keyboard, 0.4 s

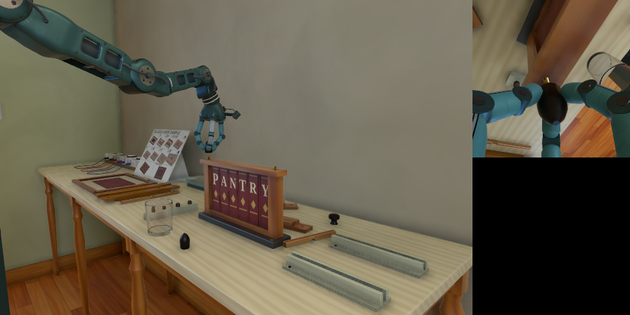R -99 106 1138, -14 98 -12, -77 -19 -61, 22, tips 0 -18 151, 17 10 151, -17 10 151. Base. Camera 364, 0 13 99, 100 2 0

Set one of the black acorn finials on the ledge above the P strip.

> a1 f12 s1 j1 x15
